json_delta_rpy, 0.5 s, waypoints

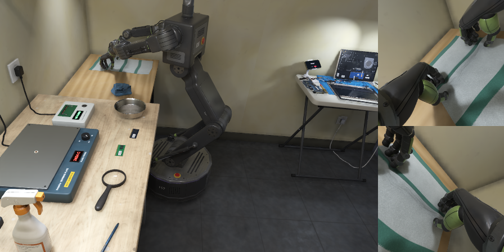R 688 -262 16, 8 -11 -99, 89 46 2, 28, tips 15 23 125, 21 71 126, 4 61 126, -12 64 122, -28 66 109. L 621 -94 15, 0 -13 -99, -100 3 -1, 28, tips 15 -25 124, 21 -64 126, 5 -71 125, -12 -64 122, -28 -64 109. Base. Camera -553 1558 876, 25 -79 -56, -93 -36 10

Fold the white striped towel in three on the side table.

{"right": {"position": {"x": -2.0, "y": -0.8, "z": -4.7}, "rotation": {"roll": -0.2, "pitch": 0.7, "yaw": 0.0}, "grip": 0.07, "thumb": {"thumb_x": 0.0, "thumb_y": 9.5, "thumb_z": 0.0}, "index": {"index_x": -0.1, "index_y": -12.5, "index_z": -0.5}, "middle": {"middle_x": 0.0, "middle_y": -11.6, "middle_z": -0.1}, "ring": {"ring_x": 0.0, "ring_y": -9.6, "ring_z": 0.1}, "little": {"little_x": -0.1, "little_y": -9.7, "little_z": 0.0}}, "left": {"position": {"x": -1.0, "y": 0.2, "z": -3.0}, "rotation": {"roll": 0.0, "pitch": 0.3, "yaw": 0.1}, "grip": 0.15, "thumb": {"thumb_x": 0.1, "thumb_y": -9.3, "thumb_z": 0.1}, "index": {"index_x": 0.0, "index_y": 11.1, "index_z": 0.2}, "middle": {"middle_x": -0.1, "middle_y": -1.1, "middle_z": 1.1}, "ring": {"ring_x": 0.0, "ring_y": 11.3, "ring_z": 0.1}, "little": {"little_x": 0.9, "little_y": 9.7, "little_z": 0.0}}}
